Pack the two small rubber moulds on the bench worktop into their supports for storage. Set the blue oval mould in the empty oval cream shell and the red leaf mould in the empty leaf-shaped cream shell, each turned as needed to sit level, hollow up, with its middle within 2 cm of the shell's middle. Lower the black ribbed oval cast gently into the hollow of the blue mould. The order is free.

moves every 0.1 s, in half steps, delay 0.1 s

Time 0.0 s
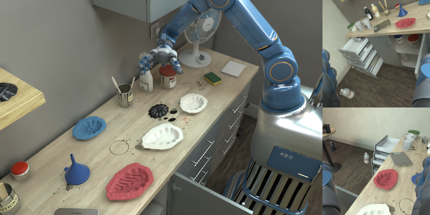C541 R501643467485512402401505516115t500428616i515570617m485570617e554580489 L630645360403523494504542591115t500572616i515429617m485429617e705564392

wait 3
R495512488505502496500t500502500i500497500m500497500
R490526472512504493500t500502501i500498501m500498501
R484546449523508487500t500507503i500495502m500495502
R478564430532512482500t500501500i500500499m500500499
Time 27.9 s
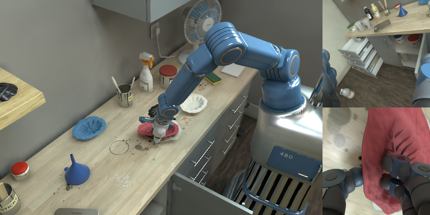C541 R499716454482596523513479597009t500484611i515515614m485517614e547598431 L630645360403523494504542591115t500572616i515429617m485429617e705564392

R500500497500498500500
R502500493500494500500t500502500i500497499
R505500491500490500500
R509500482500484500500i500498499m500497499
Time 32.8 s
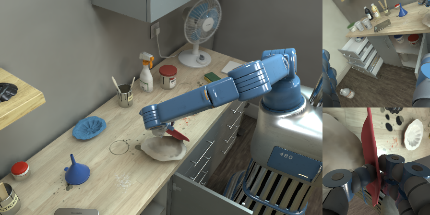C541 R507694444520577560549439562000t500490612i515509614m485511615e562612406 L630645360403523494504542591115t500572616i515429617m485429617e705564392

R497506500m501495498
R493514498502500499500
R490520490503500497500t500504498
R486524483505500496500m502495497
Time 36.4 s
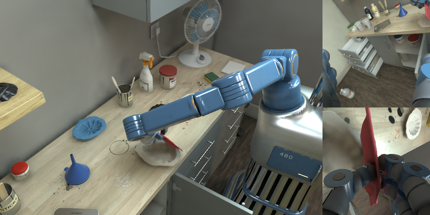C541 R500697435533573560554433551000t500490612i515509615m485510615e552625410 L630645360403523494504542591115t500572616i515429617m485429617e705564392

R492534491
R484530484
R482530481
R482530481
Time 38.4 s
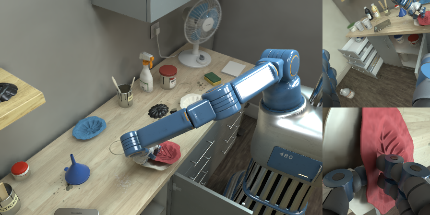C541 R492715427523583551561447559000t500488614i515508615m485511615e548637413 L630645360403523494504542591115t500572616i515429617m485429617e705564392

hold
R502500506498494501500t500508495i499496498m502493497
R505502509498486501500
R510502512500476500500
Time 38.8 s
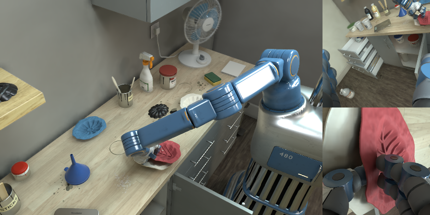C541 R492715428521583552558447562000t500488614i515508615m485511615e549635412 L630645360403523494504542591115t500572616i515429617m485429617e705564392

R515500518500468500500
R516500523500464503500
R516500523500462503500
R516500523500462500500
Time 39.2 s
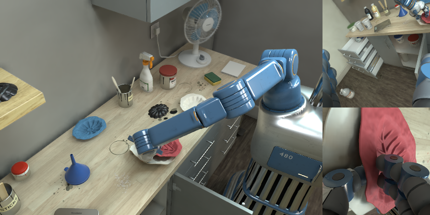C541 R496715433504583555538447576000t500488614i515508615m485511616e556627406 L630645360403523494504542591115t500572616i515429617m485429617e705564392

R515500521500462500500
R516500523500462500500
R516500523500462500500
R516502523500462500500t500509494i499497499
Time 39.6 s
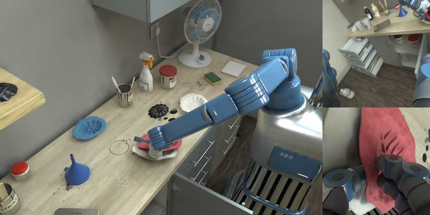C541 R499715437491583555517447583000t500488614i515508615m485511616e563619402 L630645360403523494504542591115t500572616i515429617m485429617e705564392

R516502523498462501500
R515500524498462501500
R516500526500462500500
R515502524500464500500
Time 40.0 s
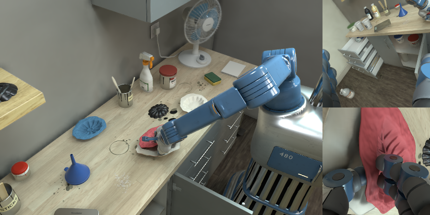C541 R503715443474583549489447584000t500488614i515508615m485511616e567613402 L630645360403523494504542591115t500572616i515429617m485429617e705564392

R513502523500466500500
R510500518500472500500
R507500512498482501500
R504500507498492501500
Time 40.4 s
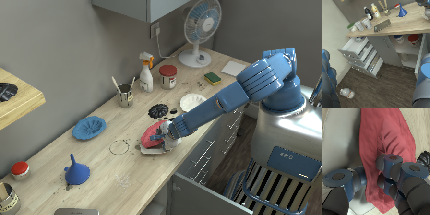C541 R505715446465583544475447581000t500488614i515508615m485511616e567609403 L630645360403523494504542591115t500572616i515429617m485429617e705564392

hold
hold
hold
R500496503508500504500
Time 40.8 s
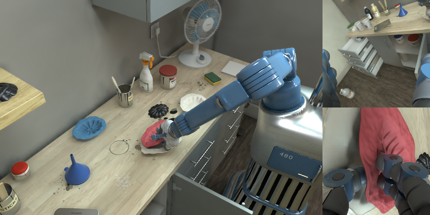C541 R506715446465583543474447581000t500488614i515508615m485511616e567608403 L630645360403523494504542591115t500572616i515429617m485429617e705564392

R500490503518500506500
R498484501529500510500
R498478504537500511500t500510493m502494497
R498476504541500512500
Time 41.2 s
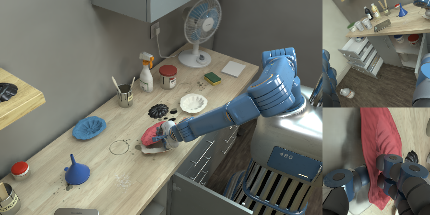C541 R505712447460570559478430568000t500490613i515508615m485511616e579620393 L630645360403523494504542591115t500572616i515429617m485429617e705564392

R498476504541500515500
R500476503541500515500
R500476503541500512500
R500476500539502512500
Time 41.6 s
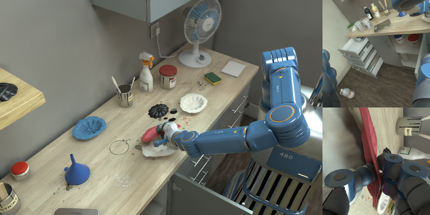C541 R505707448454544577486411543000t500491612i516508616m484510616e592641387 L630645360403523494504542591115t500572616i515429617m485429617e705564392

R499478493536504512500t500507495i499496497
R500486482526508507500
R500496472517514504500
R499500464510516502500
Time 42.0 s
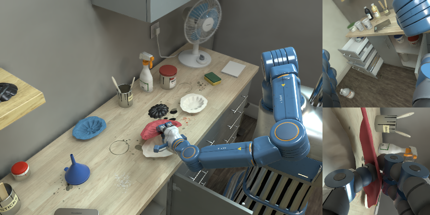C541 R505704444457525587494403525000t500491612i516508615m484510616e595652387 L630645360403523494504542591115t500572616i515429617m485429617e705564392

R499502464508516501500
R500502472507514502500
R499502480504510502500
R500500490
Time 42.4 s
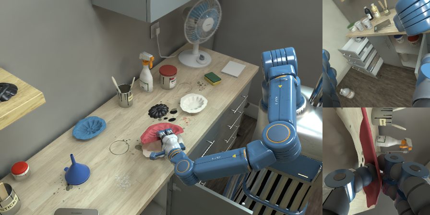C541 R505704437466521592497402521000t500491612i516509615m484510616e591655389 L630645360403523494504542591115t500572616i515429617m485429617e705564392

hold
Ri498495497m504495497
hold
R500500500
R498504494
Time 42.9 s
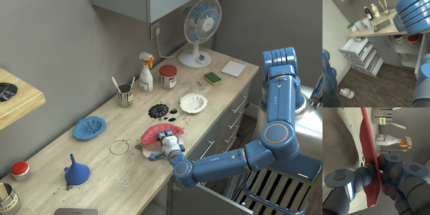C541 R505704437467521592497402521000t500491612i516508615m485510616e590655389 L630645360403523494504542591115t500572616i515429617m485429617e705564392

R497510490496500498500
R498516491492500499500
R499518496489498499500
R499518498486498499500
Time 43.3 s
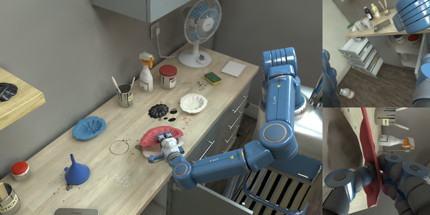C541 R504707435466524591497403525000t500491612i516508615m485510616e589654389 L630645360403523494504542591115t500572616i515429617m485429617e705564392

R501518502480500498500
R501516502473500496500
R500512500466500494500
R500510500462500495500
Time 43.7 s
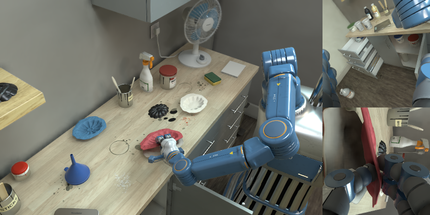C541 R504711435467540585494409541000t500491612i516508615m485510616e588646388 L630645360403523494504542591115t500572616i515429617m485429617e705564392

R500508500462500495500
R500508497462500495500
R500510497461500493500
R502510499461500493500
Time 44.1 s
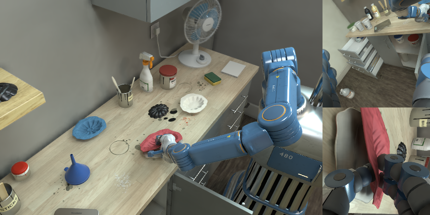C541 R504713435469564570491424565000t500491612i515508615m485510616e582630390 L630645360403523494504542591115t500572616i515429617m485429617e705564392

R500508500462500495500
R500506500468500496500
R500506500476500496500
R500504500486500499500
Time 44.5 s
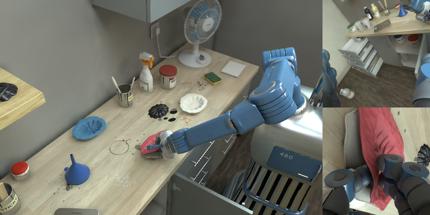C541 R504715435472581552488444582000t500490613i515508615m485511616e574617396 L630645360403523494504542591115t500572616i515429617m485429617e705564392

hold
hold
Rm503492496
hold
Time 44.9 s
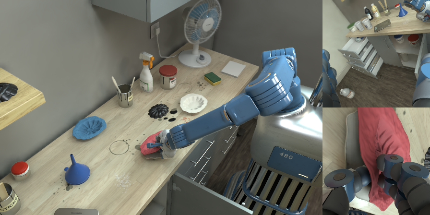C541 R504715435472583549488447584000t500490613i515508615m485511616e573616397 L630645360403523494504542591115t500572616i515429617m485429617e705564392

hold
R500498503487500497500
R500498503475500495500
R499498506469500494500
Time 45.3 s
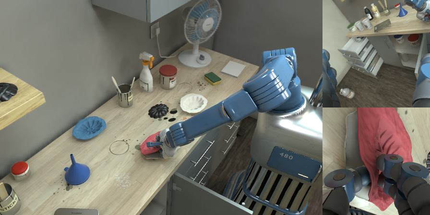C541 R504715435474588539487457589000t500490613i515508615m485511616e569610401 L630645360403523494504542591115t500572616i515429617m485429617e705564392

R499502508468500496500
R499504506466500497500i498497498
R498502504469500497500
R498500504480500498500
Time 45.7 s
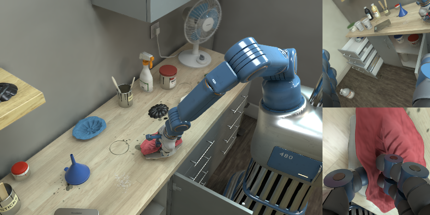C541 R504715436476595520486476596000t500489613i515508615m485511616e557598418 L630645360403523494504542591115t500572616i515429617m485429617e705564392

hold
Rt500507495i498498499m503493496
Rt500506496i498499500m503495497
hold
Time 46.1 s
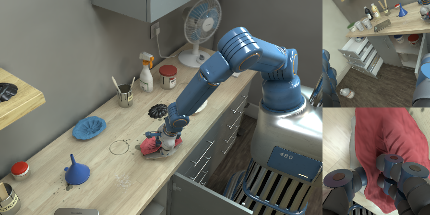C541 R504715436476596517486479597000t500489614i515508615m485511616e556596421 L630645360403523494504542591115t500572616i515429617m485429617e705564392

hold
R500500500
R500500500497500500500t500505497i499500500m502496498
R500502503490500498500t500501499m501499499
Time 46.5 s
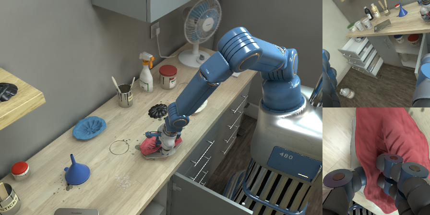C541 R504715436476596517486480597000t500488614i515509616m485512616e555596422 L630645360403523494504542591115t500572616i515429617m485429617e705564392

R499502506482500497500t500499500i500501500m500501500
R499504508476500496500i500502500m500501500
R499504508476500496500t500499499i500503500m500502500
R498504507476500496500t500499499i500504500m500503500
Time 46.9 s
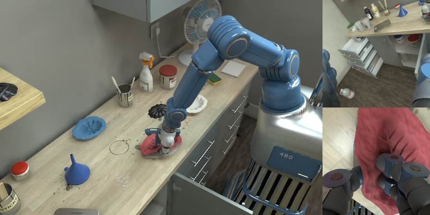C541 R504716438479598503486494599003t500485615i516509615m485512616e548593438 L630645360403523494504542591115t500572616i515429617m485429617e705564392

R498504507476500496500t500495499i500510501m500508501
R498504507477500498500t500487500i499517502m500514501
R499504506480500498500t500483500i499522502m500518501
R500500503t500484499i500514501m500518500
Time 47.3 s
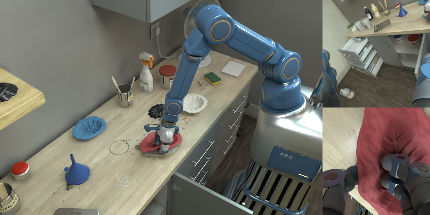C541 R504717439481597486487511598031t500472615i515525617m485525616e541593457 L630645360403523494504542591115t500572616i515429617m485429617e705564392

Rt500488499i500507501m500515500
Rt500496500i500501501m500506501
Rt500503501m500498501
Rt500505501m500495501
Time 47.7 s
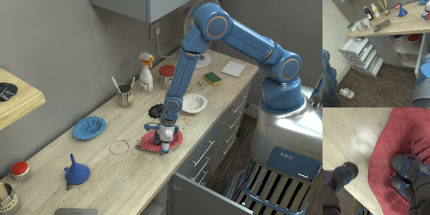C541 R504717439481597486486512598044t500465615i515529618m485534617e541593458 L630645360403523494504542591115t500572616i515429617m485429617e705564392

hold
hold
R500486500t500495501i500506500m500504500
R498470501t500489500i500512500m500510500
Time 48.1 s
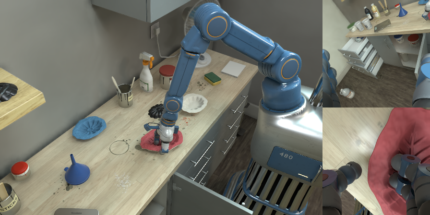C541 R503715439481597486486512598041t500467616i515531618m485531617e542592458 L630645360403523494504542591115t500572616i515429617m485429617e705564392

R490452503498498501500t500484500i500517500m500516500
R473442512498496504500t500482500i500519500m500519500
R443450522498490510500t500481500i500520500m500520500
R416466533499486514500t500482500i500520499m500519500
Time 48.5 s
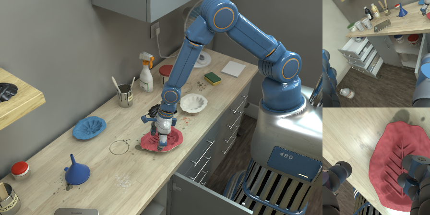C541 R495705442477596483480512597081t500447616i515551618m485551618e546586461 L630645360403523494504542591115t500572616i515429617m485429617e705564392

R397480539500484518500t500486499m500515499
R391488541498482520500m500509499
R388490543499482521500
R388494543499484521500t500498500
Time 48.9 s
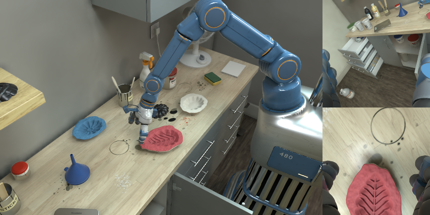C541 R471702451466592479466509594102t500437616i515562617m485562617e541593471 L630645360403523494504542591115t500572616i515429617m485429617e705564392

R388498541499484521500
R389504542499484521500
R389508542502484522500
R391510541502486522500
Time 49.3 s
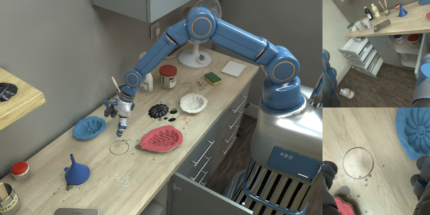C541 R446703460455586475454502589104t500436616i515562617m485562617e534608479 L630645360403523494504542591115t500572616i515429617m485429617e705564392

R397514536502486522500
R409520534501486520500
R432518525501490517500
R457514517500494513500
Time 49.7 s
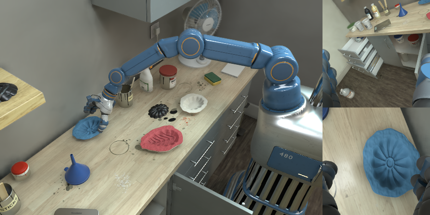C541 R430706466447580472447495585104t500436616i515562617m485562617e529629482 L630645360403523494504542591115t500572616i515429617m485429617e705564392

R478506505501496507500
hold
hold
R500500500
hold
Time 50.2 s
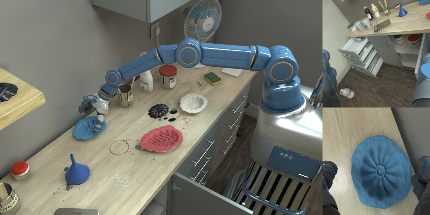C541 R427707467445579471446493584104t500436616i515562617m485562617e528634482 L630645360403523494504542591115t500572616i515429617m485429617e705564392

hold
R500514500
R498528501
R497540500
R497544500
